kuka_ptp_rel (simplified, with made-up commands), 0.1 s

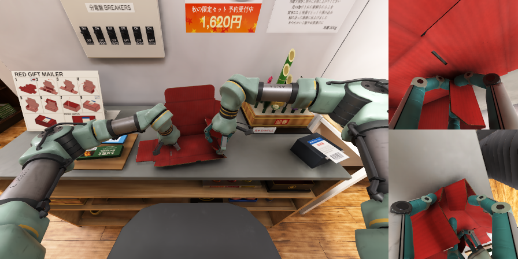R joints 101 30 -101 102 -106 92 101, 488 -98 74, -2 12 -99, -51 85 11, 61, tips 0 -44 146, 33 21 145, -28 15 143. L joints 77 30 -81 105 -150 102 136, 551 98 3, 34 -8 -94, -5 99 -10, 3, tips 0 11 131, 1 -8 131, -10 -3 133. Torso joints 255. Base. Head 0 42. Camera 108 -1 498, 74 0 -67, 0 -100 0

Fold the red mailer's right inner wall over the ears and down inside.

R: PTP_REL {A1 1.70, A2 0.90, A3 0.30, A4 -0.24, A5 1.02, A6 1.62, A7 -1.76}
R: GRIP(67.0)
R: SET_thumb({thumb_x 0.0, thumb_y 2.1, thumb_z 0.0})
R: SET_index({index_x -1.4, index_y -2.0, index_z 0.0})
R: SET_middle({middle_x 2.4, middle_y 0.5, middle_z -4.1})
L: GRIP(0.0)
